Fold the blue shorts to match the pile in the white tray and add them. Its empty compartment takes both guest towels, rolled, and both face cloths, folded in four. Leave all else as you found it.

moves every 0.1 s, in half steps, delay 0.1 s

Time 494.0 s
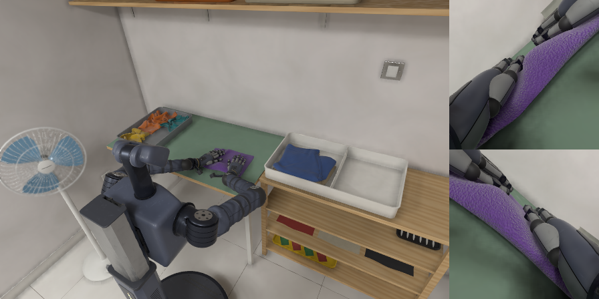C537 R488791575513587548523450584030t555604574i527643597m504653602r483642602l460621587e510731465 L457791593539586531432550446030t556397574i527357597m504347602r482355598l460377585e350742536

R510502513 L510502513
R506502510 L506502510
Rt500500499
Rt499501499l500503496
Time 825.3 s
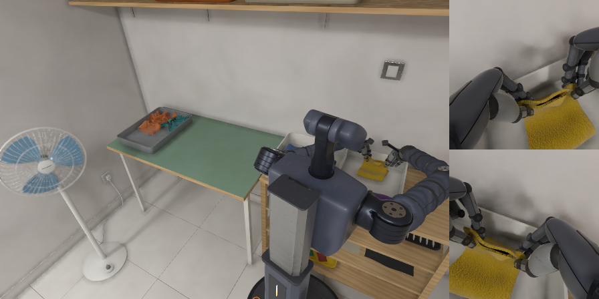C537 R689761539478595524560494580004t513529626i521549625m504547626r488547622l472549609e675691433 L670761552539590483440511421001t514466626i525450626m507449627r490457556l478458551e557734528

R504508504 L504510504
R503508506 L504508504499500499500
R504508504 L504508504
R504508504499500499500 L503508506
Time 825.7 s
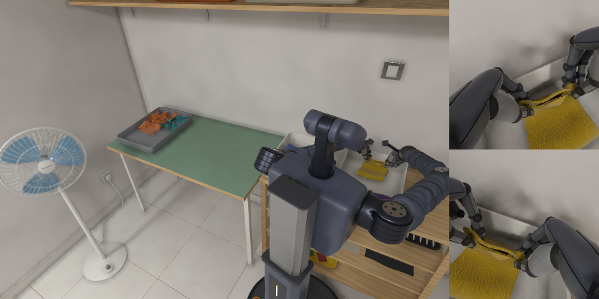C537 R690763540478595524561495579004t513529626i521549625m504547626r488547622l472549609e673694435 L671763554540590482440511421001t514466626i525450626m507449627r490457556l478458551e558733527

R504510504 L504508504
R504510504500502500500 L504508504499502501500
R503510503 L503510506
R501508504 L503510506
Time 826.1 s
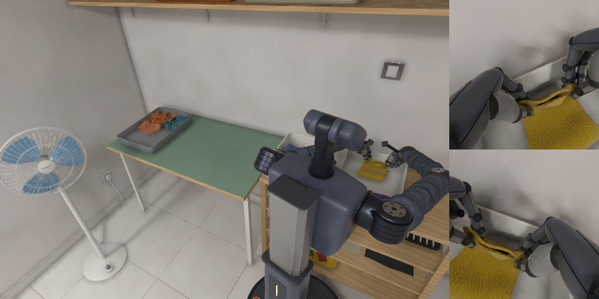C537 R691765541478595523561495579004t513529626i521549625m504547626r488547622l472549609e672696436 L672765555539590481439510421001t514466626i525450626m507449627r490457556l478458551e560733527

R501508504 L504510504
R504510504497500500500 L504508504
R506510503 L503508503
R503510503500502500500 L503510503
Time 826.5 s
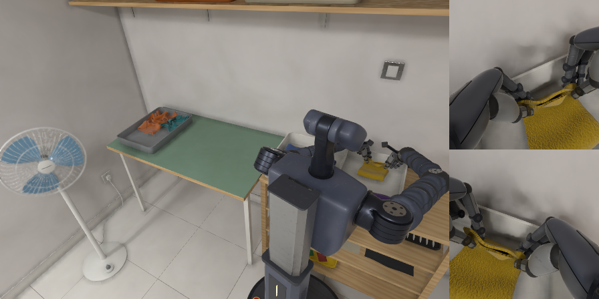C537 R692767542478595523561495579004t513529626i521549625m504547626r488547622l472549609e671698437 L673767556539590481439510421001t514466626i525450626m507449627r490457556l478458551e560733526

R503510503 L503512503500502500500
R503510503 L503510503
R503510503 L501510504
R501512501 L501510504
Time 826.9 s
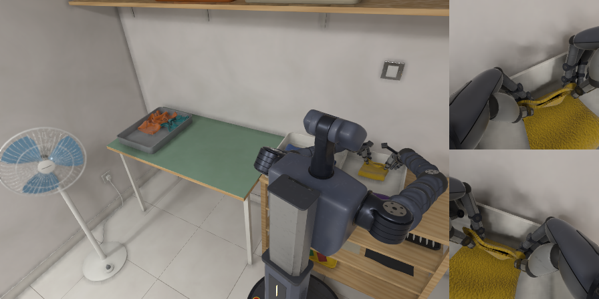C537 R693770543478595523562495578004t513529626i521549625m504547626r488547622l472549609e669700439 L673770557539590481438510422001t514466626i525450626m507449627r490457556l478458551e561733526

R501512501 L503512503
R501510501 L501510501
L501506501
R500504500
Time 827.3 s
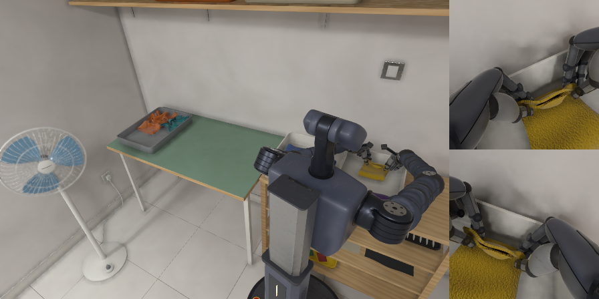C537 R693772543478595523562495578004t514529626i521549625m504547626r488547622l472549609e668702440 L674772557539590481438510422001t514466626i525450626m507449627r490457556l478458551e562733525

L500502500
hold
Ll499500500
Rt502515496i500496498m500500499r499502500l500503500 Lt501485496i498503499m499505497r500500501l500501501
Rt502508498i500505500m500508500r499508500l499509500 Lt501494497i499495500m500496498r500503503l501503503
